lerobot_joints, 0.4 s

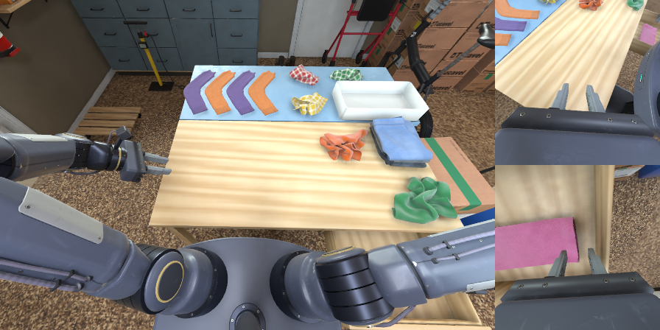R joints 73 43 -19 87 21 33 -101, 100 -661 753, 0 0 -100, 0 -100 0, 40. L joints -8 8 -48 120 40 61 -129, 362 270 1009, 30 -64 -71, -90 -43 0, 34. Torso joints 527. Base. Camera 41 1 1527, 54 2 -84, 3 -100 0
{"right_j1.pos": 72.5, "right_j2.pos": 42.7, "right_j3.pos": -19.5, "right_j4.pos": 87.0, "right_j5.pos": 21.3, "right_j6.pos": 33.4, "right_j7.pos": -100.5, "right_grip.pos": 36, "left_j1.pos": -8.4, "left_j2.pos": 8.2, "left_j3.pos": -47.7, "left_j4.pos": 119.6, "left_j5.pos": 39.7, "left_j6.pos": 61.0, "left_j7.pos": -128.8, "left_grip.pos": 31, "t1.pos": 527.2, "forward.pos": 0.0, "left.pos": 0.0, "turn_left.pos": 0.0}

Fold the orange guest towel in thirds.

{"right_j1.pos": 71.9, "right_j2.pos": 41.3, "right_j3.pos": -19.6, "right_j4.pos": 88.4, "right_j5.pos": 20.8, "right_j6.pos": 33.3, "right_j7.pos": -100.0, "right_grip.pos": 36, "left_j1.pos": -8.3, "left_j2.pos": 8.1, "left_j3.pos": -47.8, "left_j4.pos": 119.6, "left_j5.pos": 39.6, "left_j6.pos": 61.1, "left_j7.pos": -128.8, "left_grip.pos": 31, "t1.pos": 526.7, "forward.pos": 0.1, "left.pos": 0.0, "turn_left.pos": 0.0}
